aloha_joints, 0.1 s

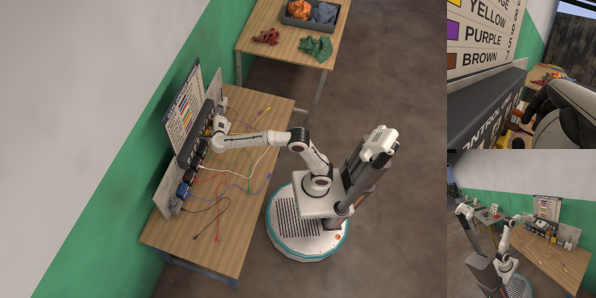R joints 13 23 90 -88 80 108, 657 -353 242, 27 -41 -87, -35 -88 31, 15, tips 25 41 156, 24 92 157, 9 64 102, -14 57 92, -30 56 83. Torso joints 466. Base. Camera 560 721 1819, 2 -50 -87, -100 5 -5
[0.222, 0.405, 1.569, -1.532, 1.401, 1.881, 0.11, 0.025, 0.041, 0.156, 0.024, 0.092, 0.157, 0.009, 0.064, 0.102, -0.014, 0.057, 0.092, -0.030, 0.056, 0.083, 0.466, 0.000, 0.000, 0.000]

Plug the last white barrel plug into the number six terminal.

[0.222, 0.388, 1.586, -1.531, 1.397, 1.886, 0.11, 0.024, 0.041, 0.155, 0.024, 0.092, 0.156, 0.009, 0.062, 0.104, -0.014, 0.058, 0.093, -0.030, 0.056, 0.084, 0.467, 0.000, 0.000, 0.000]
